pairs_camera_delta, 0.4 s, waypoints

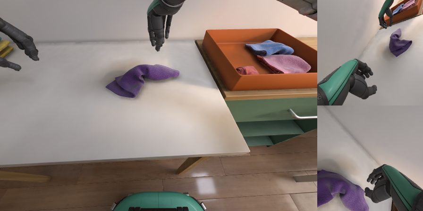R -6 -198 369, -1 55 83, -30 -80 52, 17, tips 16 34 123, 21 65 124, 4 67 125, -12 68 122, -27 70 109. L -358 -120 298, 7 51 86, -55 74 -40, 30, tips 15 -24 124, 21 -70 125, 4 -70 125, -13 -70 122, -28 -72 109. Base. Head 0 32. Camera 1087, 0 -59 -80

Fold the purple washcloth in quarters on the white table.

R: position x=+27 y=-32 z=+25 rotation rx=-1.0 ry=-15.3 rz=-21.4 grip=+9 thumb thumb_x=-1 thumb_y=-8 thumb_z=+1 index index_x=+0 index_y=+2 index_z=+1 middle middle_x=+0 middle_y=+0 middle_z=+0 ring ring_x=+0 ring_y=+0 ring_z=+0 little little_x=+0 little_y=+0 little_z=+0 | L: position x=+81 y=+9 z=+21 rotation rx=-2.4 ry=+0.8 rz=+3.3 grip=-1 thumb thumb_x=+0 thumb_y=-1 thumb_z=+0 index index_x=+0 index_y=+0 index_z=+0 middle middle_x=+0 middle_y=+1 middle_z=+0 ring ring_x=+0 ring_y=+0 ring_z=+0 little little_x=+0 little_y=+0 little_z=+0 | base forward=+0 left=+0 turn_left=+0.0
